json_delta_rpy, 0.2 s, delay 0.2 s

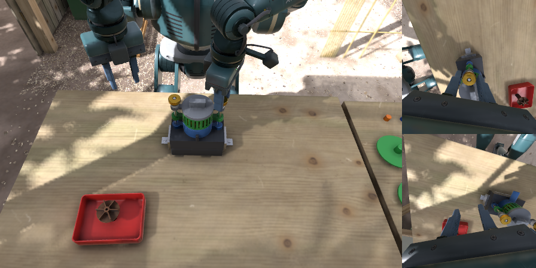R 371 -163 220, 1 0 -100, -45 89 0, 42. L 393 64 184, -1 0 -100, 91 -41 -1, 36. Base. Camera 822 7 640, -58 1 -81, -1 100 2

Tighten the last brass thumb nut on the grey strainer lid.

{"left": {"grip": 0.17}}
